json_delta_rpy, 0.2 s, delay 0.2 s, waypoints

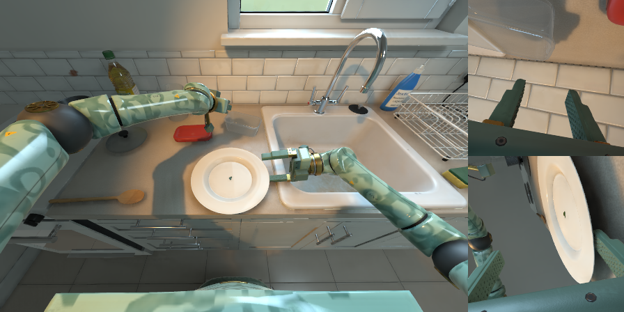R 433 -108 985, 5 97 -22, 0 -22 -98, 110. L 713 44 1037, 77 -30 -57, 37 93 0, 51. Camera 138 0 1389, 65 0 -76, -1 -100 0

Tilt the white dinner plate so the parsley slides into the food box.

{"right": {"position": {"x": 1.7, "y": 32.6, "z": -1.9}, "rotation": {"roll": 0.0, "pitch": 0.0, "yaw": -0.1}}, "left": {"position": {"x": -0.1, "y": -0.5, "z": 0.5}}}
